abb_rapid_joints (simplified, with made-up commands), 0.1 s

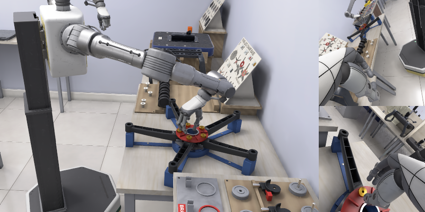R joints 60 76 -82 74 -76 101 9, 478 -498 911, 0 0 -100, -100 2 0, 30, tips 15 27 134, 26 74 135, 7 73 136, -11 43 72. L joints 80 119 -90 103 145 -77 -90, 366 580 1092, 0 0 -100, -17 99 0, 4, tips 17 -36 122, 19 -66 124, 7 -47 80, -11 -43 71. Torso joints 761. Base. Camera -116 -1516 1620, 36 81 -46, 92 -38 4
T_ROB_R: MoveAbsJ [59.8,75.6,-81.8,73.6,-75.9,101.3,9.1], v10, fine, tool0;
T_ROB_R: g_MoveTo 29.8;
T_ROB_R: Set_thumb [14.8,27.5,134.1];
T_ROB_R: Set_index [26.0,73.7,135.4];
T_ROB_R: Set_middle [6.9,73.2,135.6];
T_ROB_R: Set_ring [-10.6,43.4,71.5];
T_ROB_L: MoveAbsJ [79.6,119.3,-90.0,103.3,145.0,-76.9,-90.2], v10, fine, tool0;
T_ROB_L: g_MoveTo 3.9;
T_ROB_L: Set_thumb [17.3,-36.1,122.3];
T_ROB_L: Set_index [18.6,-65.7,123.7];
T_ROB_L: Set_middle [7.2,-46.9,80.0];
T_ROB_L: Set_ring [-10.8,-43.1,71.3];
Set_torso [761.2];
Set_base [0.0,0.0,0.0];

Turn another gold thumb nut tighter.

T_ROB_R: MoveAbsJ [58.6,74.3,-82.0,72.2,-76.4,99.9,8.6], v100, fine, tool0;
T_ROB_R: g_MoveTo 29.6;
T_ROB_R: Set_thumb [15.0,27.5,134.1];
T_ROB_R: Set_index [26.4,73.7,135.3];
T_ROB_R: Set_middle [6.4,72.7,135.3];
T_ROB_R: Set_ring [-10.6,43.4,71.6];
T_ROB_L: MoveAbsJ [79.6,119.3,-90.1,103.3,145.0,-76.9,-90.2], v10, fine, tool0;
T_ROB_L: g_MoveTo 3.6;
T_ROB_L: Set_thumb [17.1,-36.0,122.3];
T_ROB_L: Set_index [18.3,-65.3,123.6];
T_ROB_L: Set_middle [7.1,-47.0,80.3];
T_ROB_L: Set_ring [-10.8,-43.3,71.0];
Set_base [0.1,0.1,0.0];
